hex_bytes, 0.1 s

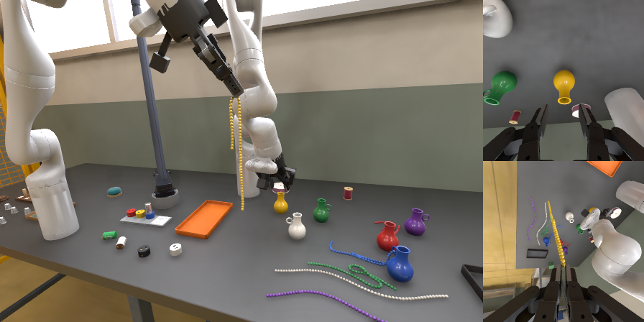R -16 -24 435, 53 82 21, -4 -22 97, 4. L 107 284 695, 25 86 44, -86 0 51, 46. Camera 397, -1 28 96, 100 5 0

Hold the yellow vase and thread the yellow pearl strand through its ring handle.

800800800800800800FFF8057F986D80080080076F
